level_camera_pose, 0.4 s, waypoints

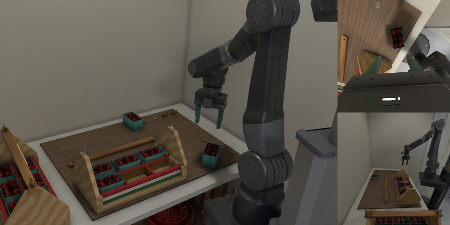R 180 637 1194, -1 100 -1, 91 1 -41, 73. Base. Camera 834, 2 45 89, 100 -5 0
R545659548499600499591501459073 B500500500

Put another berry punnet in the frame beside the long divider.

R552680554500600500595500469073
